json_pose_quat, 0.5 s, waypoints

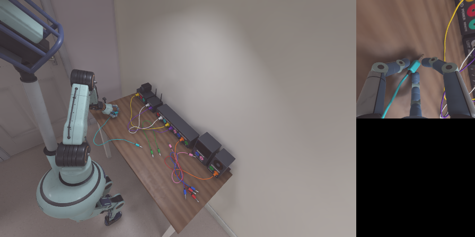R 383 409 822, 64 6 -77, 44 -84 31, 29, tips 0 -22 146, 20 11 146, -19 11 147. Base. Camera -31 -554 1889, 56 41 -72, 72 -67 18
{"arm": {"position": [0.383, 0.409, 0.822], "rotation": [0.069, 0.899, 0.273, 0.335], "gripper": 0.029, "thumb": [0.000, -0.022, 0.146], "index": [0.020, 0.011, 0.146], "middle": [-0.019, 0.011, 0.147]}, "base": [0.000, 0.000, 0.000]}

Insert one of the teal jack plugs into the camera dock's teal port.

{"arm": {"position": [0.383, 0.409, 0.818], "gripper": 0.000, "thumb": [0.000, -0.003, 0.139], "index": [-0.003, -0.002, 0.136], "middle": [0.004, -0.003, 0.135]}}
